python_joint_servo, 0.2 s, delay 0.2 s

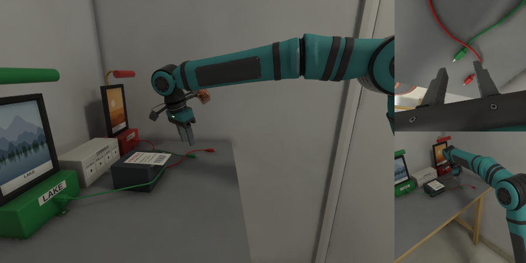R joints -5 23 75 -15 91 123, 855 7 75, -13 -27 -96, 89 -46 1, 42. Camera 506 595 308, 45 -85 -28, -89 -46 -2
arm.servo_j([-0.080, 0.398, 1.303, -0.257, 1.590, 2.151])
arm.gripper.move(0.042)

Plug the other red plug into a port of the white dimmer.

arm.servo_j([-0.014, 0.407, 1.312, -0.216, 1.663, 2.440])
